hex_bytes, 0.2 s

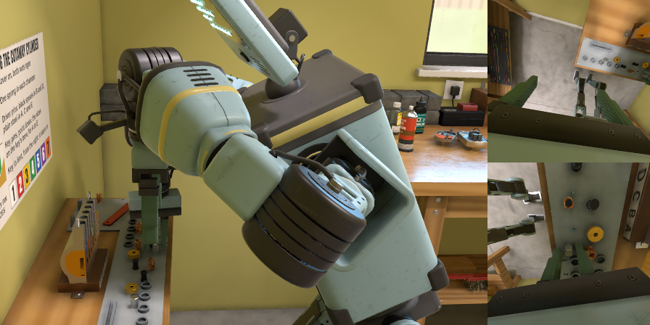R -174 584 1069, 0 100 0, -96 0 -27, 26. L -118 341 705, -1 100 0, -11 0 99, 110. Base. Camera 608, 2 34 94, 100 -4 0

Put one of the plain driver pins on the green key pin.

800800800800800800FF2800800800800800800000800800800
